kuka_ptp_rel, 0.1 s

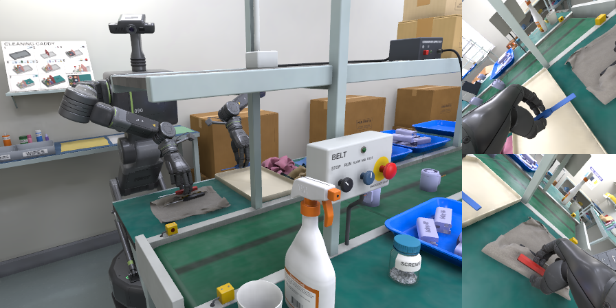R joints 94 16 -117 109 40 -71 108, 455 -5 32, 0 0 -100, 100 4 0, 24, tips 15 27 125, 24 67 126, 6 67 125, -10 41 66, -22 39 59. L joints 91 63 -106 123 40 -60 75, 461 238 81, 2 0 -100, -100 4 -2, 11, tips 14 -33 124, 23 -59 125, 6 -59 125, -10 -43 55, -22 -42 51. Torso joints 247. Base. Camera 1483 -398 461, -83 48 -27, 51 86 -5

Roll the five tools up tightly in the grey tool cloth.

R: PTP_REL {A1 0.08, A2 0.01, A3 0.06, A4 0.11, A5 0.09, A6 -0.09, A7 0.00}
L: GRIP(0.0)
